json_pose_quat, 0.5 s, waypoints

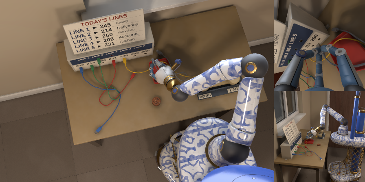R 541 198 102, 80 22 -55, -53 -14 -83, 5, tips 0 -4 144, 13 5 145, -12 6 145. Base. Camera 76 387 1510, 24 -5 -97, -23 -97 -1
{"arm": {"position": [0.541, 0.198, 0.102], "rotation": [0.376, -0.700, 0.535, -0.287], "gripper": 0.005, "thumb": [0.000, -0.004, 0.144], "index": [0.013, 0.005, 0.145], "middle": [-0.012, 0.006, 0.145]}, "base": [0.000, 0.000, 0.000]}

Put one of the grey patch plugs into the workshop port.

{"arm": {"position": [0.571, 0.223, 0.057], "rotation": [0.340, -0.622, 0.617, -0.341], "gripper": 0.000, "thumb": [0.000, 0.007, 0.138], "index": [-0.009, -0.003, 0.132], "middle": [0.007, -0.003, 0.133]}}
